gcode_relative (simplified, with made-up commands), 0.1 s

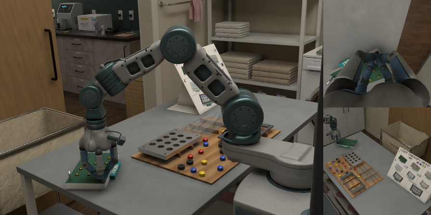R 586 246 55, 2 1 -100, 65 76 2, 0, tips 0 -9 156, 6 0 155, 0 9 157, -14 0 159. Base. Camera -275 959 634, 61 -73 -32, -78 -63 -5

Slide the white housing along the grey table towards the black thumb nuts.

G91 G1 X-15.3 Y-5.4 Z0.1 A0.1 B0.0 C1.3 S0.0
M100 (thumb) 0.0 0.1 -1.0
